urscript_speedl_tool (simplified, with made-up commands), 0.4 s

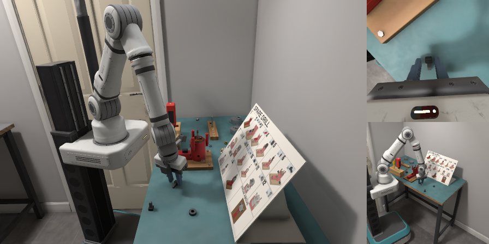R -60 541 697, 10 98 17, 85 0 -52, 30. Camera 564, -2 39 92, 100 5 0

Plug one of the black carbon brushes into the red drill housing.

speedl(in_tool([0.018, 0.000, 0.009, 0.00, -0.66, 0.02]), a=5)
rq_move(186)
